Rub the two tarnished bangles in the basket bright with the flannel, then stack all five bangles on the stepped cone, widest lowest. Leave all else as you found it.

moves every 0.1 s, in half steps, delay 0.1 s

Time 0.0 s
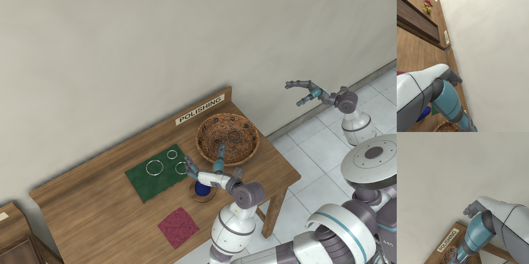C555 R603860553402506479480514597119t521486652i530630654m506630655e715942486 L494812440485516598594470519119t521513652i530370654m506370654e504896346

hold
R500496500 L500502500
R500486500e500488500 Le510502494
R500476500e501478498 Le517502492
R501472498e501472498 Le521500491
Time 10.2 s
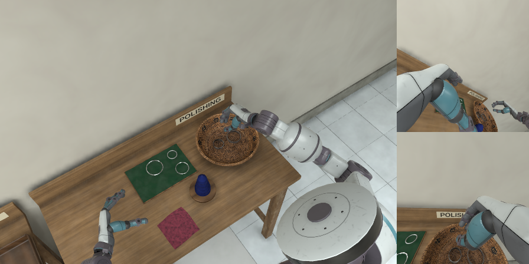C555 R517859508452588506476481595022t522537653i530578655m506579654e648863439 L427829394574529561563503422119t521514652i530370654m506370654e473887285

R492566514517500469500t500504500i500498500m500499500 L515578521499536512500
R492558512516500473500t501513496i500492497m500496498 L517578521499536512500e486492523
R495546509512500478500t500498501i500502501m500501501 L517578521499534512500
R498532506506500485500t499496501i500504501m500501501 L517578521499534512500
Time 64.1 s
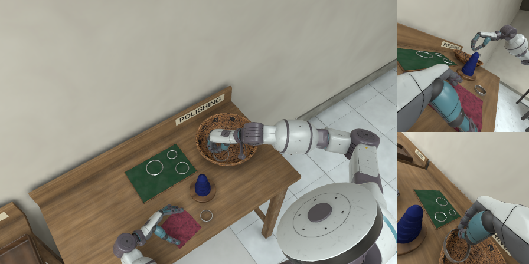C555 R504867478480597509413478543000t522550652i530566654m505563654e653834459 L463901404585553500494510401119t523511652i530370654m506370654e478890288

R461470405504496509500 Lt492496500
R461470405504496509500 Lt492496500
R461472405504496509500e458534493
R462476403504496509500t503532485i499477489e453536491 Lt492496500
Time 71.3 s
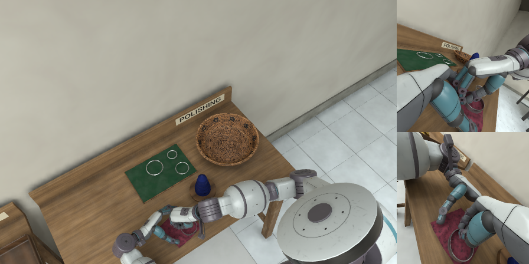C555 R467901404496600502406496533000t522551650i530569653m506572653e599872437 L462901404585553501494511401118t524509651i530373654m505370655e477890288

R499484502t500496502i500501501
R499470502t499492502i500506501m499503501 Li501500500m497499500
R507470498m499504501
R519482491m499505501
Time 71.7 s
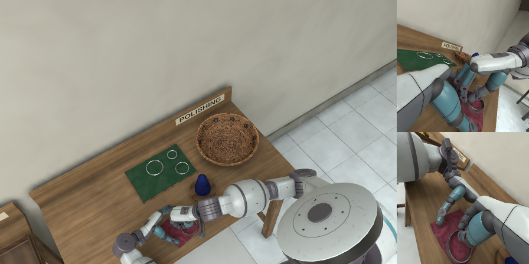C555 R467897404496600501406496533009t521544652i530573654m506574654e598871438 L462901404585553501494511401118t524509651i530372654m505370655e477890288

R536496481499500502500 Lt492499500i499498500
R544504477501500502500m500501500 Lm498500500
R531512484m500499500 Lt492499500
R509514496
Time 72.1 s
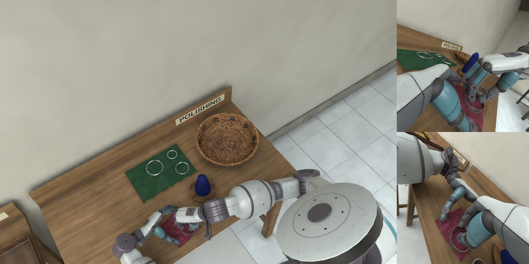C555 R474896400495600502406495534016t521540653i530576654m505577655e603872437 L462901404585553500494511401119t524509652i530371654m505370654e477890288

R499522502e506500500
R498524501t500499500e506500500
R499522502
R500518500
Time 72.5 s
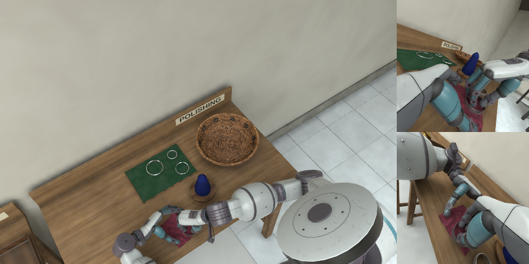C555 R475899400495600502406495534016t521540653i530576654m505576655e605873436 L462901404585553500494510401119t524509652i530370654m506369654e477890288

hold
Rt501497501
Ri500501501m500502501
hold
Rt501496502
Rt501495502i500502500m500503501 Lm498501501
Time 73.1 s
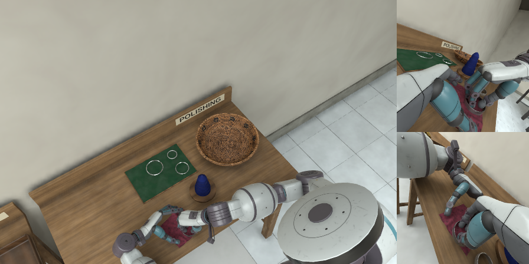C555 R475900400495600502406495534013t521542653i530576655m506575654e606873436 L462901404585553500494510401119t524508652i530370654m506369654e477889288

hold
Lm498502501
Rt502493501
R498502499 Lm498502500
R498494499t502492501m501503500
R495494503t502488501i500505500m501507500
R491496504t501488501i500508500m500510500
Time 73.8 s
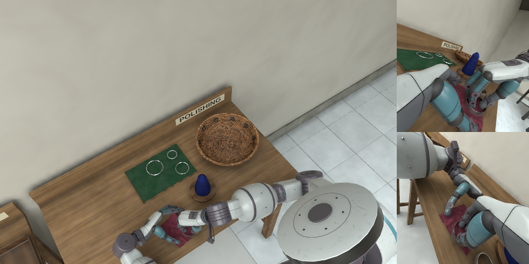C555 R475900400495600502406495534019t522538653i530577655m506577654e605873436 L462901404585553500494510401119t524509652i530370654m506369654e477890288

R487500503t500489500i500509500
R484504504i500509501m499508502
R488506505t500490501m499508502
R492508508t500493501
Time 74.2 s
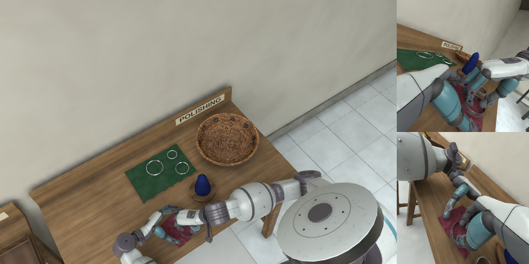C555 R473899400495600502406495534024t522536652i529580653m506580653e603873436 L462901404585553500494510401119t524509652i530370654m506369654e477890288

R495508528t500503500i500501500m499503501
R498508545t500511498i500496499m500499500 Lt493499500
R500508494t501517496i500491498m500496500e498502499 Lm498503501
R498506429e474520472
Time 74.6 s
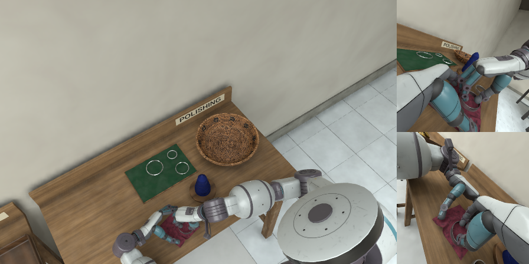C555 R471899405495600502406494533021t522539652i529580653m506581653e604872438 L462901404585553500494510401119t524509652i530370654m506369654e477890288

R498502470t499488503i500505502m500502502e488508491 Lm497502501
R499500556e518482524
R500502531t499484503e509490513
R499502448t500492502m499504501 Lt492500499
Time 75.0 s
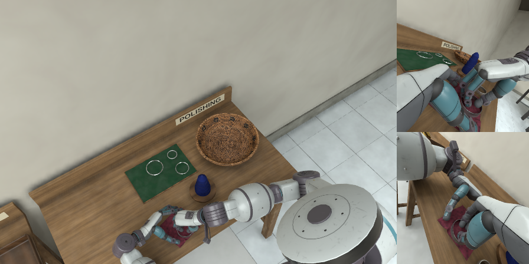C555 R471900402495600503406495534017t522541652i529579654m506578654e603872437 L462901403585553500494510401118t524508652i530370654m506369655e477890288

R499504473t500493501m499505501
R499504551t500492501i501501500m499506501
R500504529t500492501
R501506449t500491502m500507502e483516479
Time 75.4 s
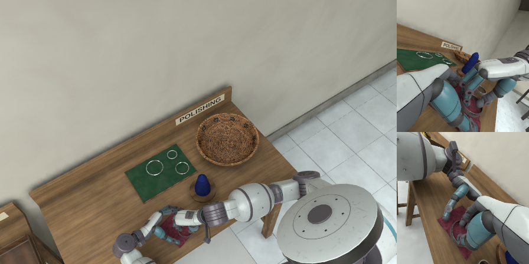C555 R471900402495600503406495534021t521538652i529580654m506579653e603872437 L462901403585553500494511401118t524507652i530370654m506369655e477890288

R499506473t501491502i501503501e494506492
R499506551t501490502m500507503e520482524
R499506529t501490502i500504501
R501508451t500490502i500505501m499507503 Lm497502500
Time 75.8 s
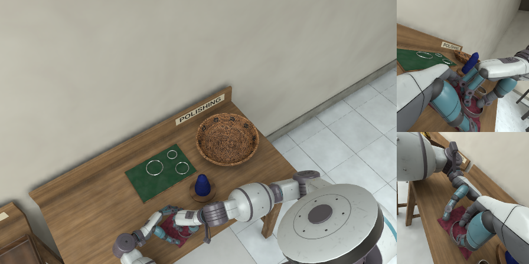C555 R471899402495600503406494534022t522537653i530579654m506580653e603872437 L463901403585553500494511401118t524508652i530370654m506369655e477890288

R499508475t500489502m499508503
R499508551t500488502i500506501 Lt493497500
R500508529e511490513
R501508449t500487501m499509503e484516481
